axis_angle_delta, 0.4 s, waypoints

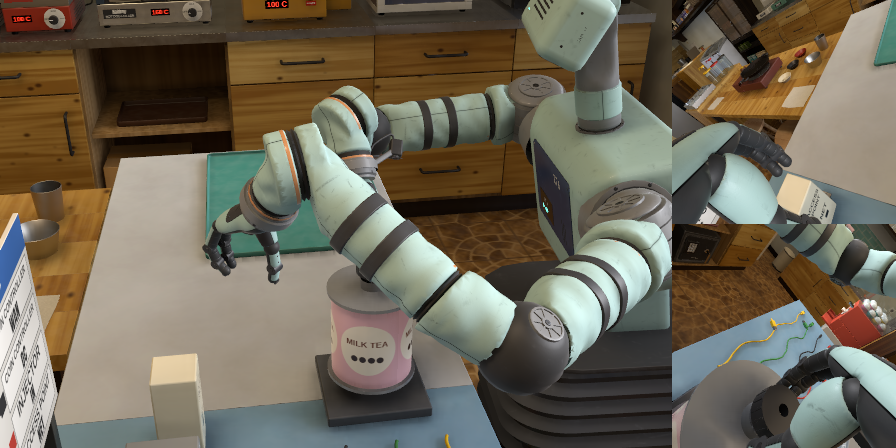R 411 145 219, 1 0 -100, -23 97 -1, 47, tips 13 10 105, 18 70 105, 4 69 105. L 571 254 281, -8 -15 -99, -87 50 0, 50, tips 13 -8 105, 18 -70 106, 4 -70 106. Base. Camera 501 1094 776, -4 -89 -46, -100 5 -1

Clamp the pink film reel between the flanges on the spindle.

right position: 0.1 0.0 0.1; rotation: 0.00 0.01 1.00 47.5; gripper: 3.8; thumb: 0.0 0.5 0.0; index: 0.0 -0.5 0.0; middle: 0.0 -0.5 0.0
left position: 0.0 0.0 0.0; gripper: 5.0; thumb: 0.0 0.0 0.0; index: 0.0 0.0 0.0; middle: 0.0 0.0 0.0
